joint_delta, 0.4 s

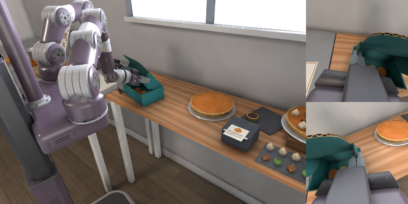R joints -54 63 0 109 61 -59 -6, 481 103 149, 89 -5 -45, -7 -100 -3, 6. L joints 27 36 41 111 -25 -72 -2, 483 308 153, 90 1 -44, 3 -100 4, 2. Torso joints 833. Base. Camera -82 -809 675, 46 71 -53, 81 -58 -9

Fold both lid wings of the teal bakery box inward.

R453637479462506310579498 L539627573393448277451501 T497 B500500500
